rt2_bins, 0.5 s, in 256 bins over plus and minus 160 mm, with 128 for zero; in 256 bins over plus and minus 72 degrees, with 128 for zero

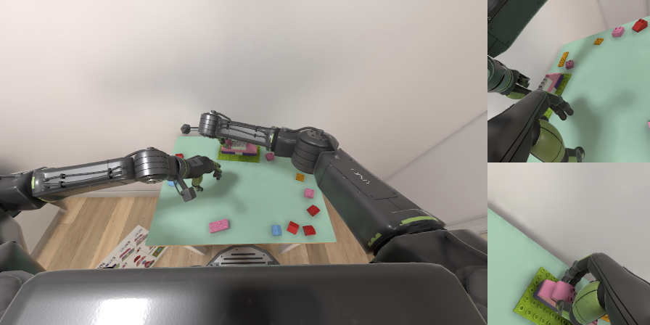R 570 62 820, 1 -16 -99, 99 -13 3, 26, tips 16 27 124, 24 67 125, 7 68 125, -10 43 56, -22 42 51. L 364 117 845, 0 -1 -100, -71 71 0, 54, tips 15 -12 124, 24 -81 125, 6 -81 125, -10 -40 66, -22 -39 60. Base. Head -1 55. Camera 95 1 1347, 57 -1 -82, -2 -100 0

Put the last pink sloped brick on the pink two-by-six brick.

0 130 125 122 128 128 128 225 128 128 128 128 128 128 128 127 127 128 128 128 128 128 128 128 128 128 128 128 128 112 128 128 128 128 128 128 128 128 128 128 128 128 128 128 128 128 128 128 128 128
